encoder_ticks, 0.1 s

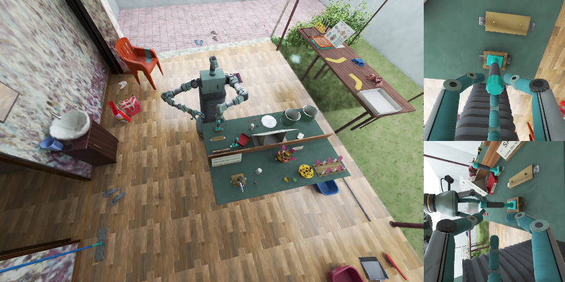R joints 34 76 -42 131 -85 35 -19, 422 -186 223, 40 81 -42, -48 -20 -85, 48, tips 0 -32 146, 28 16 146, -27 16 146. L joints 104 11 -103 92 -105 95 -4, 483 -7 193, 0 0 -100, 59 -81 0, 41, tips 0 28 147, 24 -14 147, -25 -14 147. Torso joints 371. Base. Camera 1392 -296 1570, -44 10 -89, 19 98 2
2437,2917,1569,3535,1080,2446,1830,48,0,-32,146,28,16,146,-27,16,146,3233,2171,870,3096,856,3125,2001,41,0,28,147,24,-14,147,-25,-14,147,371,0,0,2048

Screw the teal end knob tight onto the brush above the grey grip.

2437,2917,1569,3535,1081,2446,1830,48,0,-32,146,28,16,146,-28,15,146,3216,2176,895,3100,824,3153,2376,40,0,28,147,24,-14,147,-25,-14,147,371,0,0,2048
